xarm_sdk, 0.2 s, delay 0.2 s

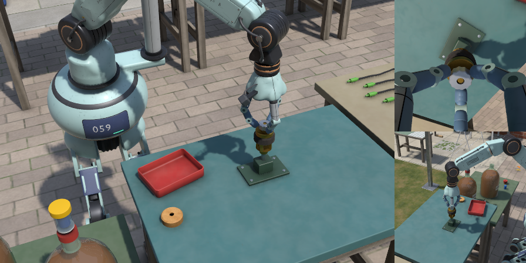R 449 362 161, 0 0 -100, -100 -2 0, 30, tips 0 -23 146, 20 12 146, -19 13 146. Camera 1332 -69 871, -77 22 -60, 31 95 -5
arm.set_servo_cartesian([448.9, 361.9, 161.4, -179.9, 0.2, -88.7])
arm.set_gripper_position(181)
arm.move_thumb(0.0, -23.2, 146.2)
arm.move_index(19.6, 12.1, 146.1)
arm.move_middle(-19.4, 12.6, 146.0)

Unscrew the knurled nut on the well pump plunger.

arm.set_servo_cartesian([448.6, 361.9, 160.7, -179.8, -0.1, -144.5])
arm.set_gripper_position(215)
arm.move_thumb(0.0, -26.1, 146.3)
arm.move_index(22.5, 13.3, 146.1)
arm.move_middle(-22.1, 13.3, 146.0)
